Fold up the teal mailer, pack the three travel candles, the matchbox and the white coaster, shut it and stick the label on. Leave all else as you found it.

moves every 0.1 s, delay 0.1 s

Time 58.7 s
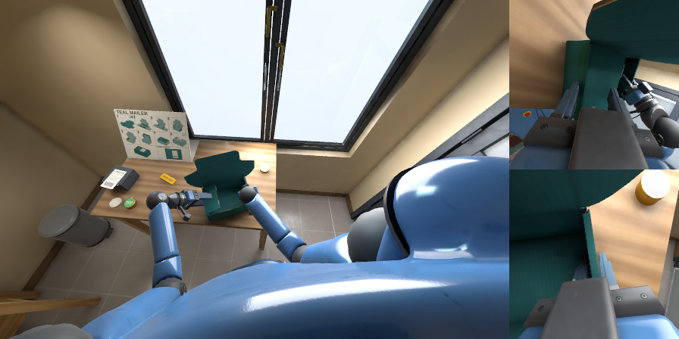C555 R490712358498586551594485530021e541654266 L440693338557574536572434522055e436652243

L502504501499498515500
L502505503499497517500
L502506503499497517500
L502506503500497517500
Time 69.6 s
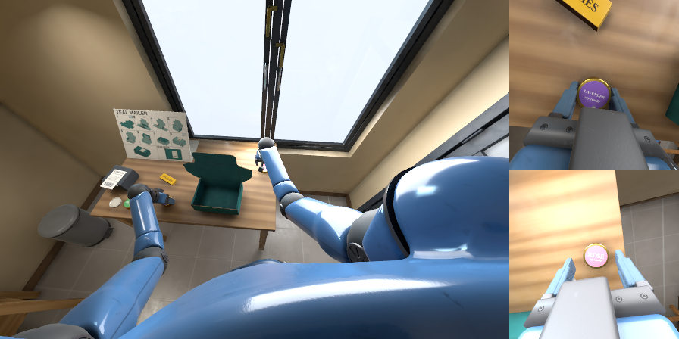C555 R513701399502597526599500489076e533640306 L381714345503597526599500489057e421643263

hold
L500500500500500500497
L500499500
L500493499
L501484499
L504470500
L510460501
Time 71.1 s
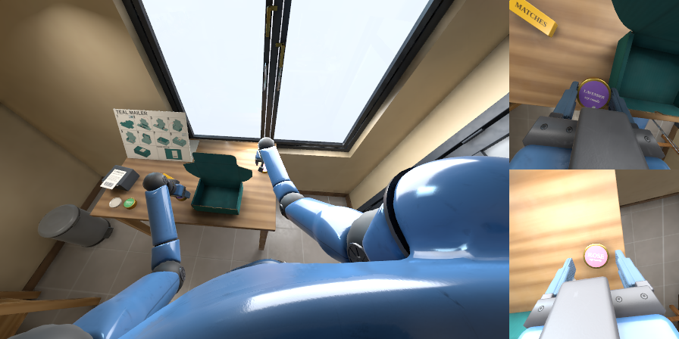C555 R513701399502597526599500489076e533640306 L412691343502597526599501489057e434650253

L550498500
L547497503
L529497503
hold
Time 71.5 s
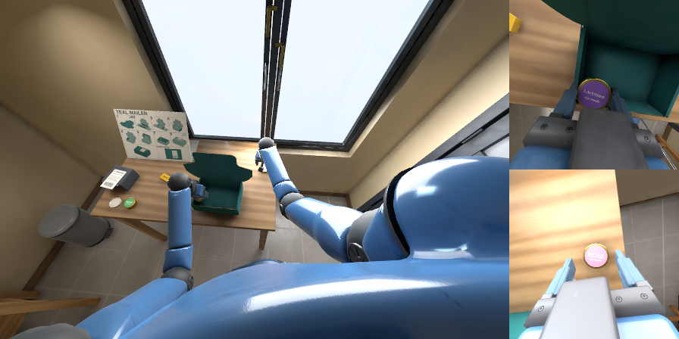C555 R513701399502597526599500489076e533640306 L434690343502597526599501489057e441651250

hold
hold
hold
hold
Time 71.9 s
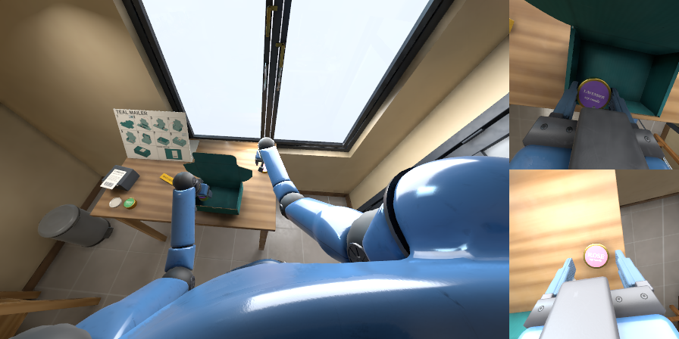C555 R513701399502597526599500489076e533640306 L436690343503597526599500489057e441651250

L501499499
hold
hold
hold
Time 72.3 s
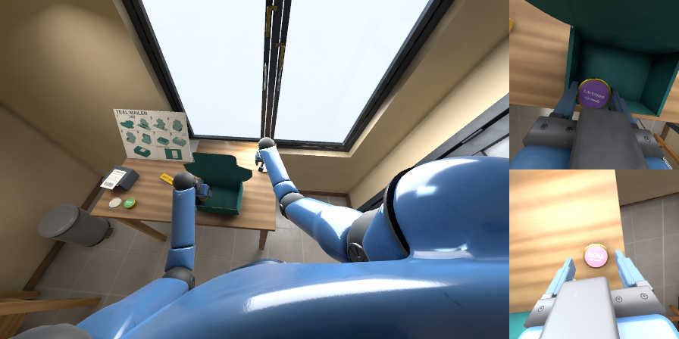C555 R513702399502597526599500489076e533640306 L436690343503597526599500489057e441651250

L500515499
L500531499
L500538499
L499537499
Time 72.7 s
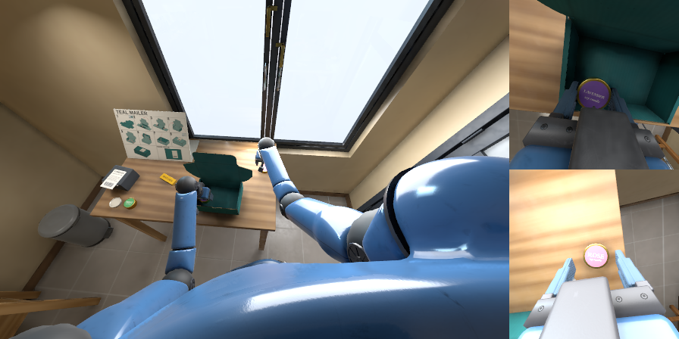C555 R513701399502597526599500489076e533640306 L436699343503597526599500489057e441651249

L499531500
L500523500
L501513500
L501506499500500500509
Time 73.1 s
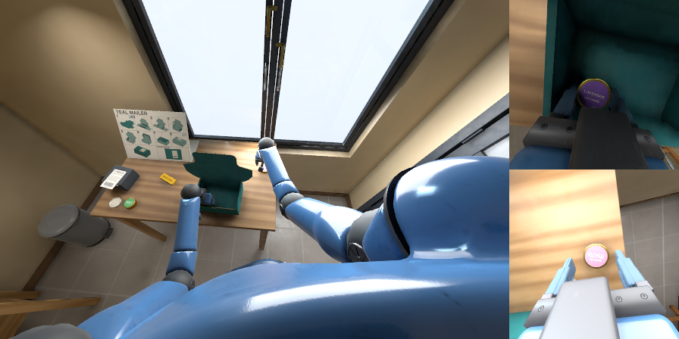C555 R513702399502597526599500489076e533640306 L436712343503597526599500489057e441651248

L500502500
hold
hold
hold
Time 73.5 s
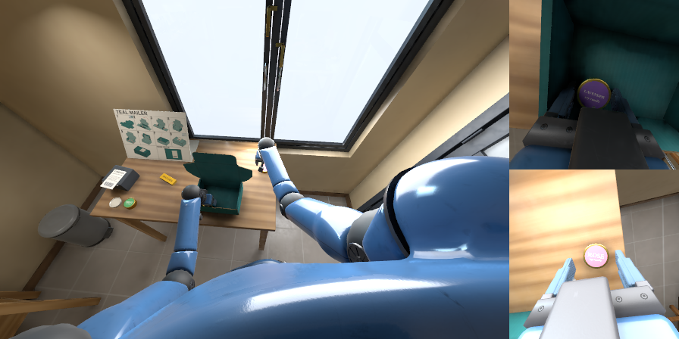C555 R513701399502597526599500489076e533640306 L436713343503597526599500489066e441651248

hold
L500492499
L500483499
L500471500
L499460500500500500495
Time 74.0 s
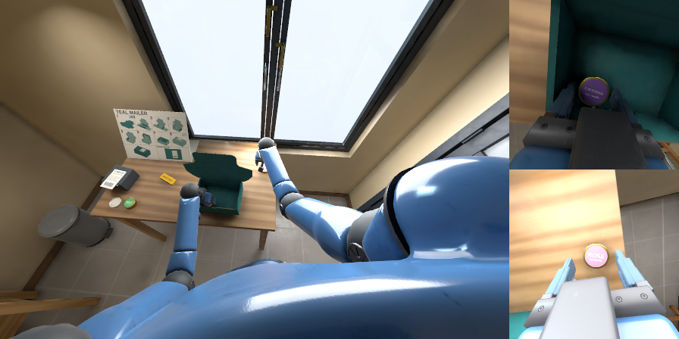C555 R513702399502597526599500489076e533640306 L436707343503597526599500489066e441652248

L493455500
L487455500501500500489
L484456500
L482458499501500500485
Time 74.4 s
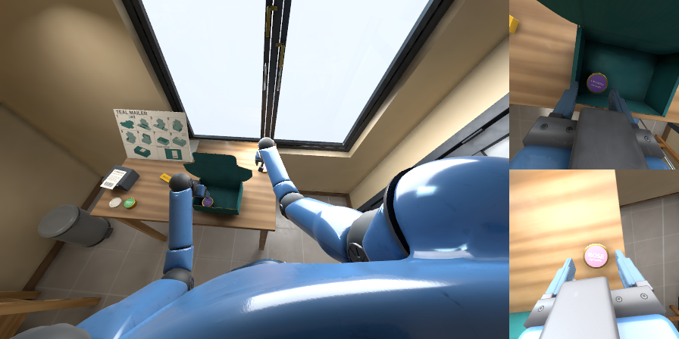C555 R513702399502597526599500489076e533640306 L432688343503596527599500489055e440651249

L476468499502500499500
L468480499502500499489
L462498498502500500500
L459513499503500500500
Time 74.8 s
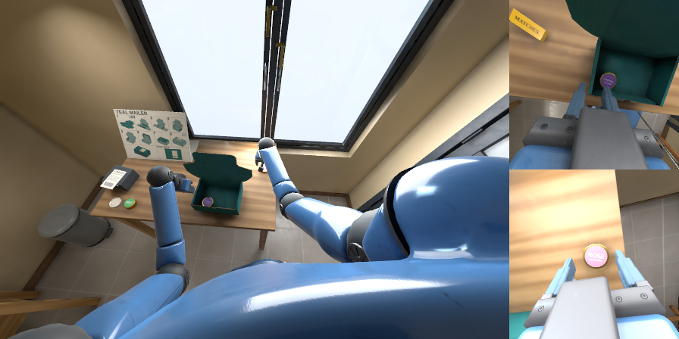C555 R513701399502597526599500489076e533640306 L420675342504595530599500489032e437650253

L458520498503500500500
L462520498503500500500
L477512499
hold
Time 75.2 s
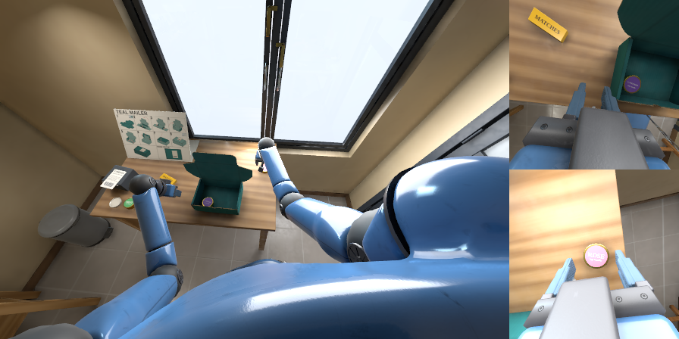C555 R513701399502597526599500489076e533640306 L403684341504594534599499489032e432650251

hold
hold
L500500499
hold
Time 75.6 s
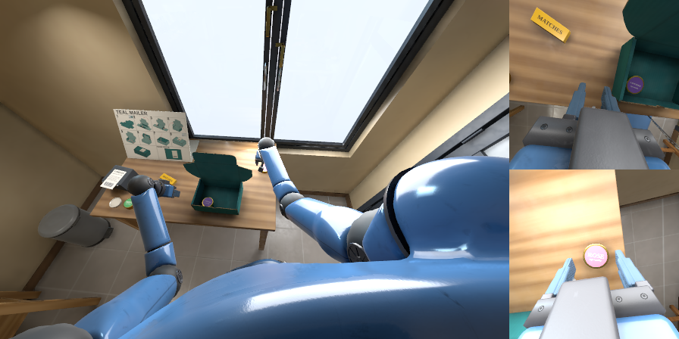C555 R513702399502597526599500489076e533640306 L402684342504594534599500489032e432650251

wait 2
L500500499
hold
L500500500
hold
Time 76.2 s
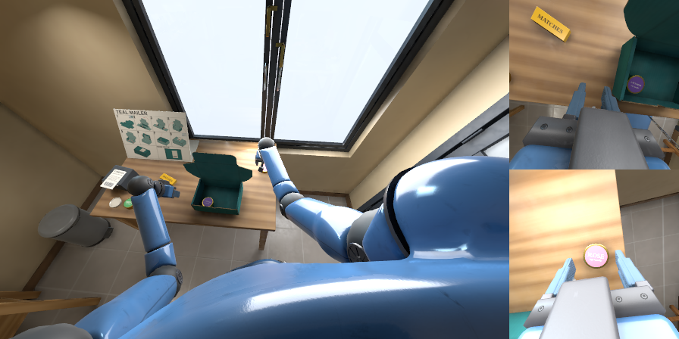C555 R513701399502597526599500489076e533640306 L402684341504594534599500489032e432650251

R500506500
R502519500
R502525500
R501523500
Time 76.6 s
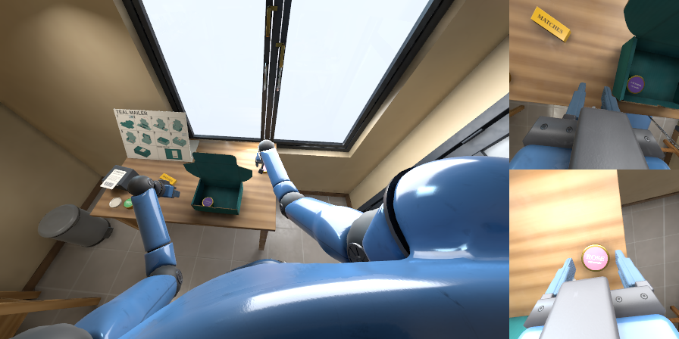C555 R514707399503597526599500489076e533639307 L402684341504594534599500489032e432650251

R500516500
R500509500
R500504500
hold
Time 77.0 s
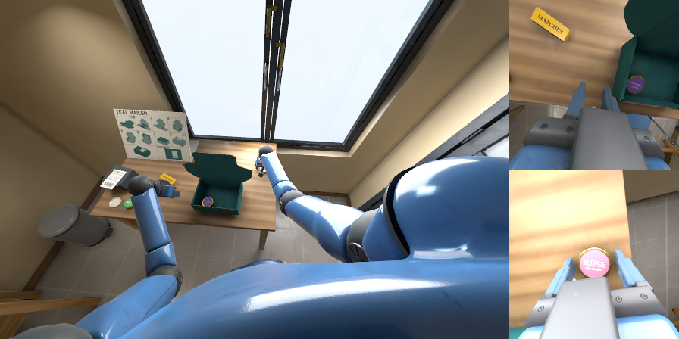C555 R514714399502597526599500489076e533638308 L402684341504594534599500489032e432650251

hold
R500499500500501500478
hold
R500500500
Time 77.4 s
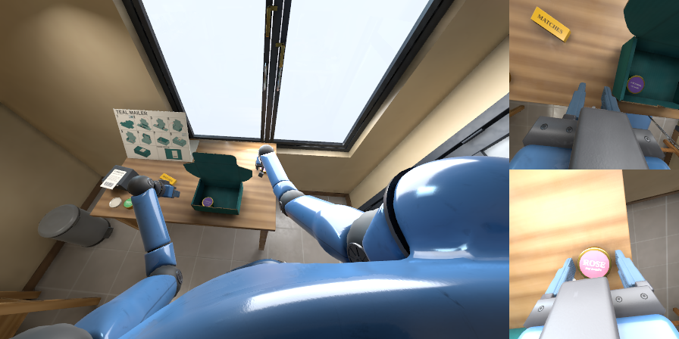C555 R514714399503597526599500489076e532638308 L402684341504594534599500489032e432650251

hold
hold
hold
hold
R500499500500500500496
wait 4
R500499499
hold
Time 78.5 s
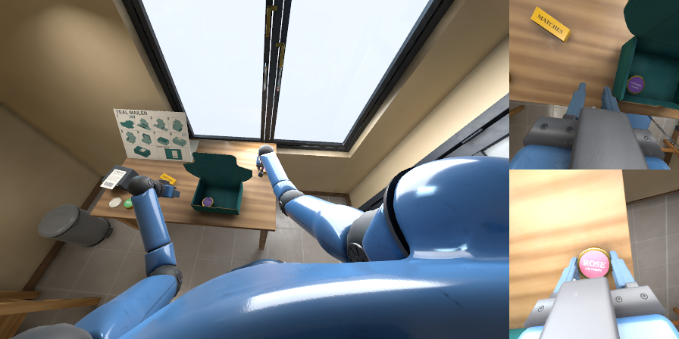C555 R514714399503597526599500488057e532638309 L402684341504594534599500489032e432650251

R501499499
hold
hold
R500493500
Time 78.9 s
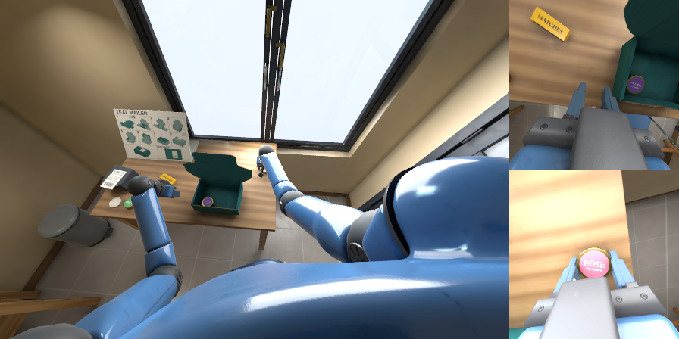C555 R514713399503597526599500489057e533638308 L402684341504594534599500489032e432650251

R500484499
R501471495
R503462489
R507467475
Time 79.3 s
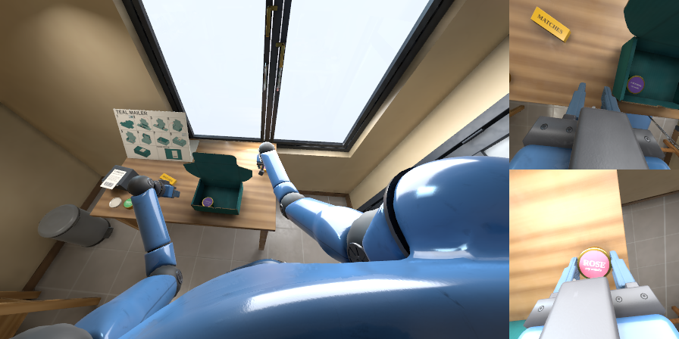C555 R514706398503597526599500488057e533640305 L402684341504594534599500489032e432650251

R510477462
R507485454
R501489451
R497492450
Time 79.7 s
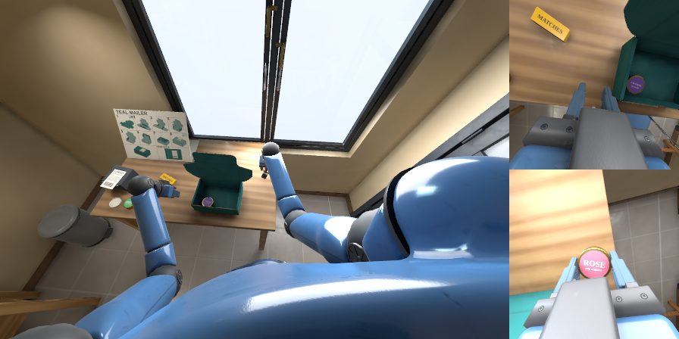C555 R517695383502596526599501489057e537648291 L402684341504594534599500489032e432650251

R495493450
R494493450
R493494451
R486495458
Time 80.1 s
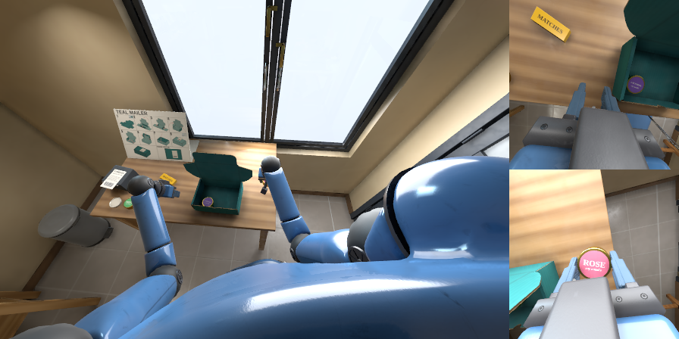C555 R515691361503596526599500489057e541653272 L402684341504594534599500489032e432650251

R477496467
R465498479
R454500488
R449501493
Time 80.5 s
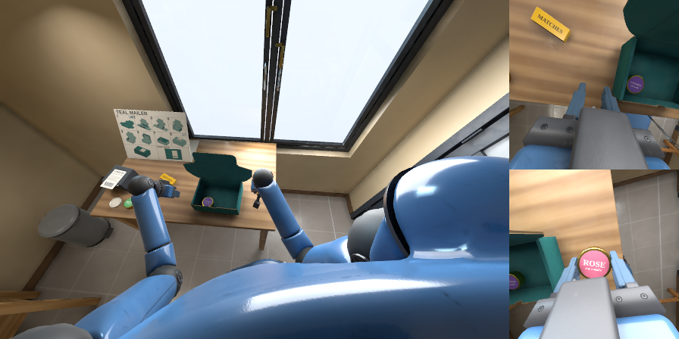C555 R505689346503596526599500488057e542654265 L402684342504594534599500489032e432650251

R450500493
R450500493
R450500493
R450499493
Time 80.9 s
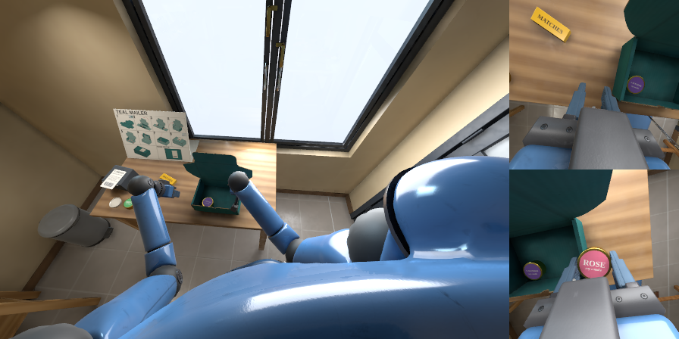C555 R483690343503597526599500488057e534652271 L402684341504594534599500489032e432650251

R454499493
R471499496
hold
hold
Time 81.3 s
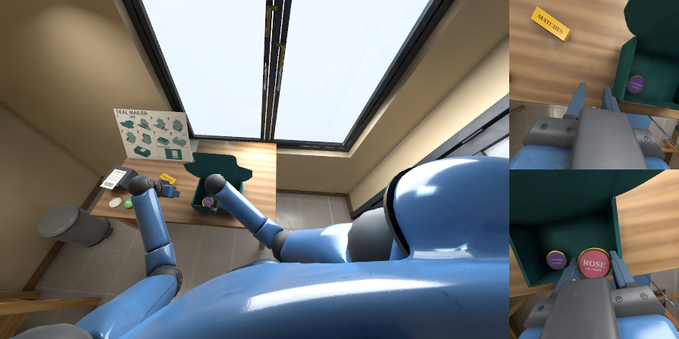C555 R464689340503597526599500488057e524650276 L402684341504594534599500489032e432650251

hold
hold
hold
R500516499
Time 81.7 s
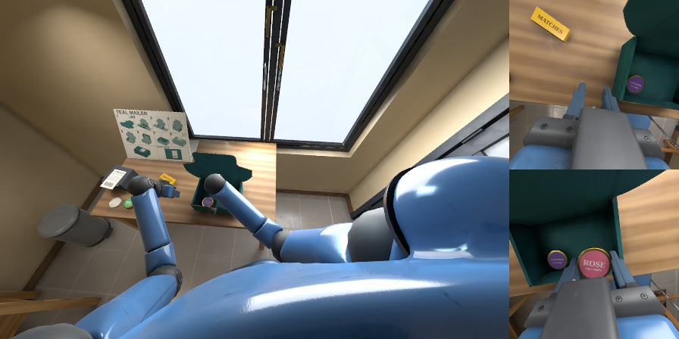C555 R464689340503597526599500488057e524650276 L402684341504594534599500489032e432650251

R500532498
R501538499
R501537500
R500531499
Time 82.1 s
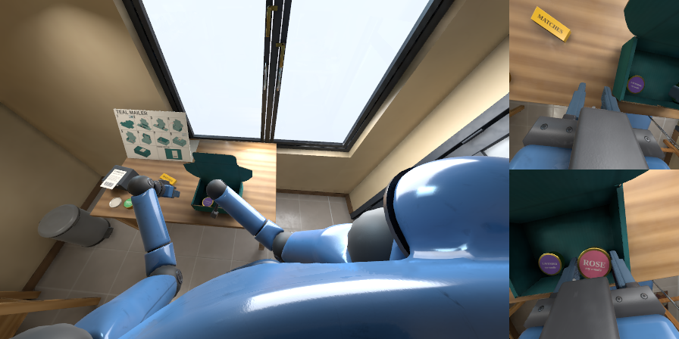C555 R464701340503597526599500488057e525650275 L402684341504594534599500489032e432650251

R500523499
R500514500
R500506500500499500510
R500502500500500500509
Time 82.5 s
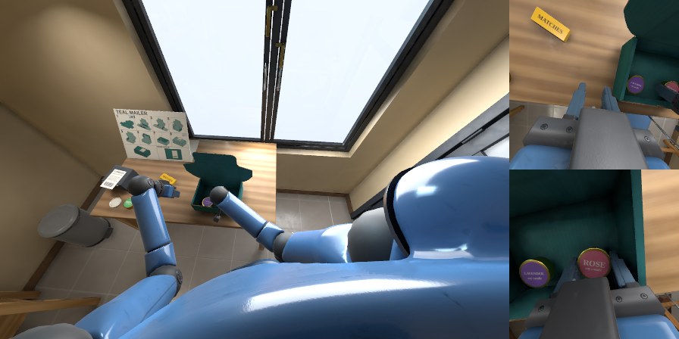C555 R465712340503597526599500488057e525650275 L402684341504594534599500489032e432650251

hold
hold
hold
hold
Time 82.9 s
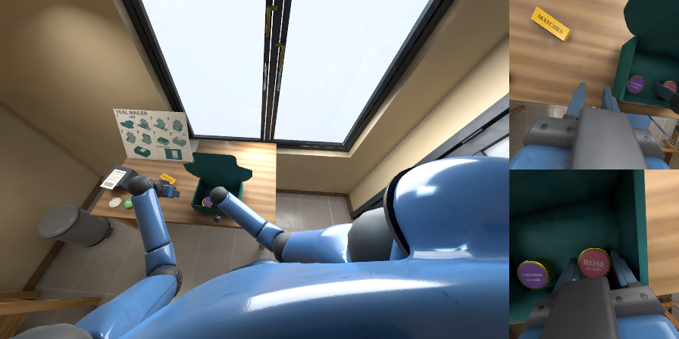C555 R464713340503597526599500488066e525650275 L402684341504594534599500489032e432650251

hold
hold
R500492499 L486504484500501500510
R500483499 L472509469499503500519
R500471499 L468511464498503500500
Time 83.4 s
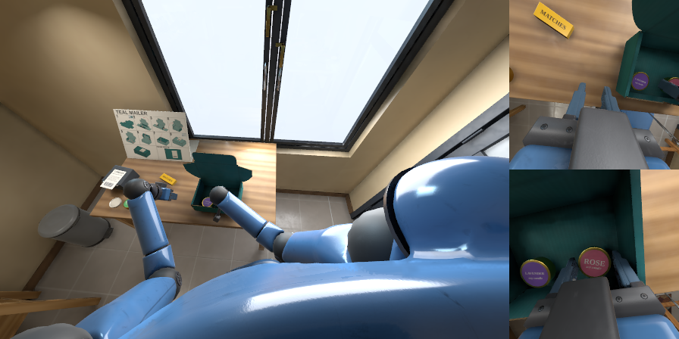C555 R464710340503597526599500488066e525650275 L398686336504594533599500488032e431650249

R501460499500500500495 L468511464498503501528
R507455499501500500500 L468511464498503501500
R513455497501500499489 L468510465499503500519
R516456496501500499500 L469511465498503500500
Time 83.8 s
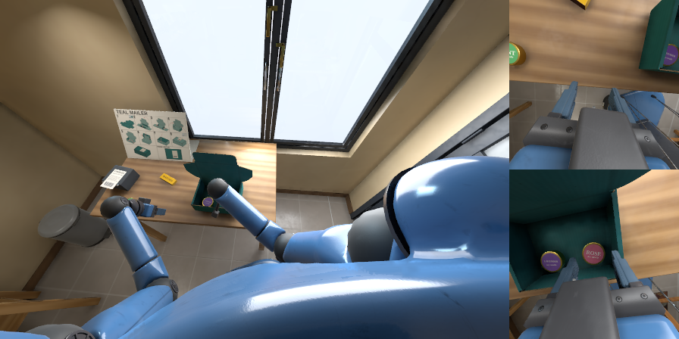C555 R467693339502596527599501489057e526651275 L383690321506595531598500483066e430652243

R517457496501500499488 L469511465498503501508
R524467495502500499500 L468511465498503501500
R532481493502500499489 L468511464498503501500
R538498491502500499500 L468510465498503501500
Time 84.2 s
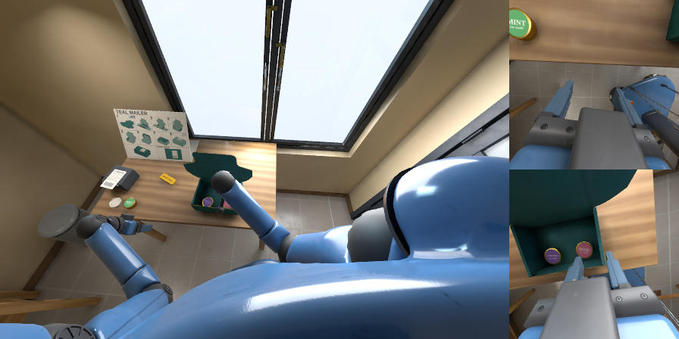C555 R476676337503596529599500489037e529651273 L369696305507596529597500478076e428652239

R540512490503500500500 L468510465498503501500
R541520490504501500500 L468510465498503501500
R538520490503501499500 L471510467498503501500
R523512493502500499500 L482506480
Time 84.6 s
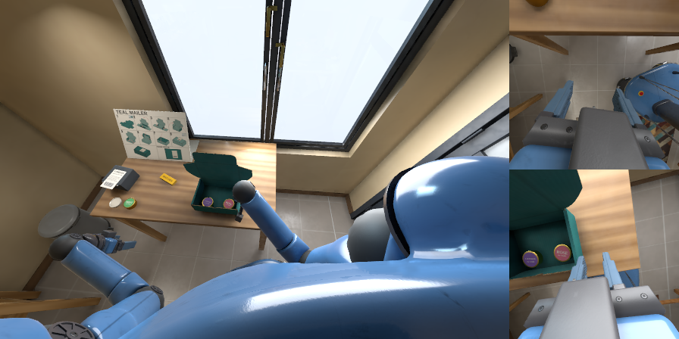C555 R493682332503594533599501489032e543654262 L355700289507596526596500473076e422651238

L494502494
hold
hold
hold
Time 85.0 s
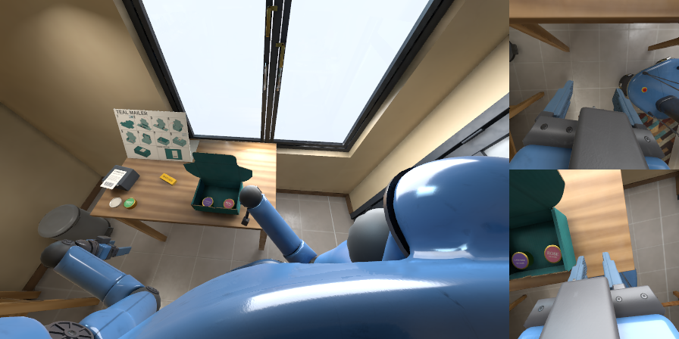C555 R497684331504594534599500489032e548654257 L352702286507597525596500472076e420650237

hold
hold
L501499501
hold
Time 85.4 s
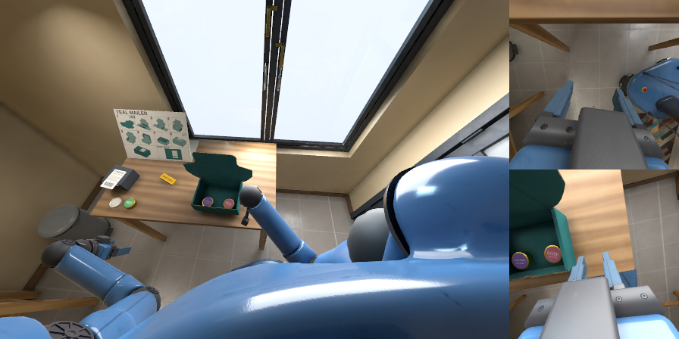C555 R497684331504594534599500489032e548654257 L352701286507597525596500472076e420650237

hold
L500499500
hold
B500502498
B499507492
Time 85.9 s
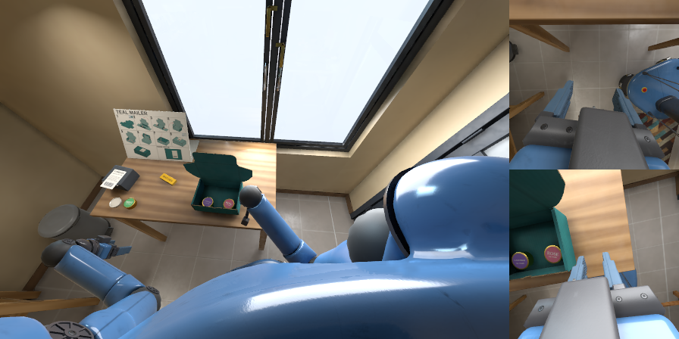C555 R497684331504594534599500489032e548654257 L352701286507597525596500472076e420650237

R500500500 B499515484
B498523477
B498530470
B498536463
